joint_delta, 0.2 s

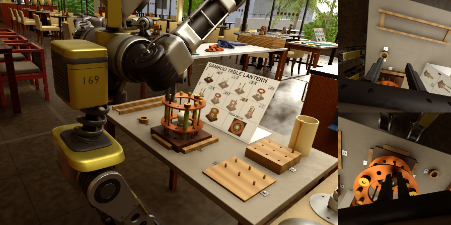R joints 131 3 -120 119 -62 52 64, 290 14 955, 3 0 -100, -52 85 -2, 12. L joints 109 75 -98 124 -80 95 -40, 346 300 1002, 1 0 -100, 100 1 1, 51. Torso joints 395. Base. Camera -325 -745 1297, 58 72 -38, 79 -61 7

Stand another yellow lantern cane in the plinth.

R493492488504485484512488 L499500499500499499500500 B500500500
